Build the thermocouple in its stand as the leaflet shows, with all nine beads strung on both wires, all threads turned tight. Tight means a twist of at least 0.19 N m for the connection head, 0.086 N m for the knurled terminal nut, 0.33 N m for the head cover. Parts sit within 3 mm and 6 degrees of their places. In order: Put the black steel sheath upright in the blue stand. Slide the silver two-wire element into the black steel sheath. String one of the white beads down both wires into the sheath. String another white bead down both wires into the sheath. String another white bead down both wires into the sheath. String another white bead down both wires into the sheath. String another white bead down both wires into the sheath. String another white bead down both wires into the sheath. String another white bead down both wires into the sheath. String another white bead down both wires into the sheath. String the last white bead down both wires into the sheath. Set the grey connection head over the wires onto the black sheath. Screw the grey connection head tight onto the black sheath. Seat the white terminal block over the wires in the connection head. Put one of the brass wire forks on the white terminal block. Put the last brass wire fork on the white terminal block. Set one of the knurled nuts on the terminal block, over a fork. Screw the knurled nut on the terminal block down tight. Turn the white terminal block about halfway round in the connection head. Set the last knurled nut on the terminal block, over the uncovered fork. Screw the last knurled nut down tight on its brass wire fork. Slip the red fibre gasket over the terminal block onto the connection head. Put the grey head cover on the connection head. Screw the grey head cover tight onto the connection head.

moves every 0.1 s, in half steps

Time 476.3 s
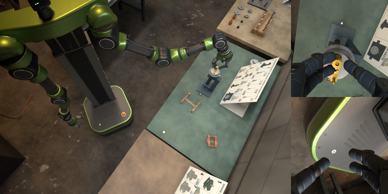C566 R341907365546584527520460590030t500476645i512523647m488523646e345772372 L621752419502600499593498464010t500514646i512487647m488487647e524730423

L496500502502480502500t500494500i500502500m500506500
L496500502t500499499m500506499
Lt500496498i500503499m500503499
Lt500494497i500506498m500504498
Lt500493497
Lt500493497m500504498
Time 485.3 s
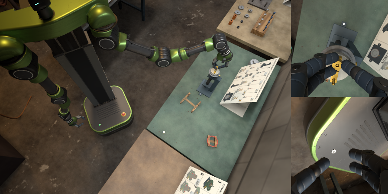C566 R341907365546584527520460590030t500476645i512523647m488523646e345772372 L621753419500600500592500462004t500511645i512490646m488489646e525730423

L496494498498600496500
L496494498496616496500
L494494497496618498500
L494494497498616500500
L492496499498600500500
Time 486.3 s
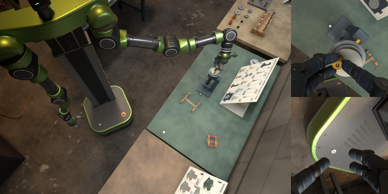C566 R341907365546584527520460590030t500476645i512523647m488523646e345772372 L620753419500600500505500400007t500512645i512489646m488488646e534710428

L498496500500448500500t500506500i500494501
L496496498496414498500
L498496498496390498500t500501500i500499500
L500496498496376498500
L502494500496378498500
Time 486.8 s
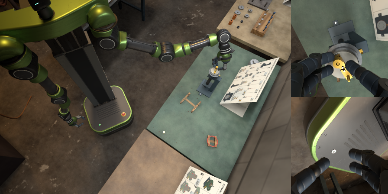C566 R341907365546584527520460590030t500476645i512523647m488523646e345772372 L620752419500600499552499415017t500518645i512484646m488484646e528724427

L502496502498386498500
L500498502500408498500t500496500i500505500m500504500
L498500502502434500500
L496500502504460502500m500504500
L496500502t500496500i500501500m500504500
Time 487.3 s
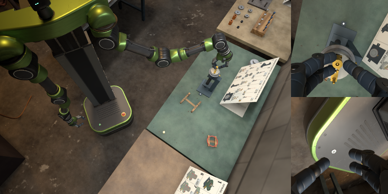C566 R341907365546584527520460590030t500476645i512523647m488523646e345772372 L621752419501600499594499467010t500514645i512487647m488487646e524731422

L496500502502500502500t500496500i500499500m500504500
L496500502500520500500t500498500m500505500
L496498500500546498500i500502499m500501499
L496498500498576498500t500496498i500505499m500503499
L498496500498600496500t500492497i500507498m500504498
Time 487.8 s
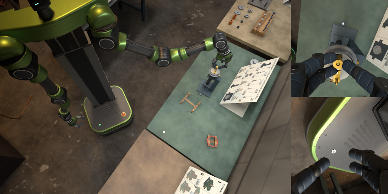C566 R341907365546584527520460590030t500476645i512523647m488523646e345772372 L620753419500600500588500452007t500513645i512488646m488490646e525729424

L498494498496616496500t500495498i500505499m500502499
L496494498496620498500t500494498m500503499
L494494497498616498500t500494497i500506498
L492494499498600500500t500493497m500505498
L492496501500576502500i500507497
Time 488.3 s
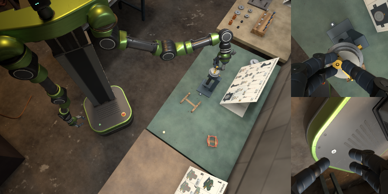C566 R341907365546584527520460590030t500476645i512523647m488523646e345772372 L620753419501600499526499403005t500511645i512488647m488490646e531717428

L494496503502550502500t500497499i500503499m500502499
L496496504502528500500t500501500i500500501m500499500
L496496502502504500500t500502500i500498500m500498500
L496496502500478500500t500503500i500497500m500497500
L498496500498448500500t500503500i500496500m500496500
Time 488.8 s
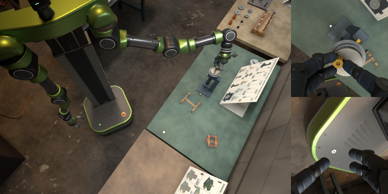C566 R341907365546584527520460590030t500476645i512523647m488523646e345772372 L620752419500600500508500400009t500514645i512487647m488489646e534712428

L498496500496414500500i500497500
L500494498496390498500m500497500
L502496498496376498500t500501500
L502496498496378498500
L502498502498386498500m500499500
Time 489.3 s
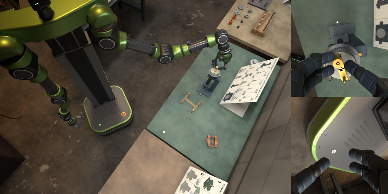C566 R341907365546584527520460590030t500476645i512523647m488523646e345772372 L620752419500600499567499425015t500516645i512484647m488485646e526727426

L500498502502408498500t500496501i500506500m500504501
L498500502502434500500
L498500502502460502500t500495500
L496500502502480502500t500494500i500501500m500506500
L496500502502500502500t500499499i500500499m500506499
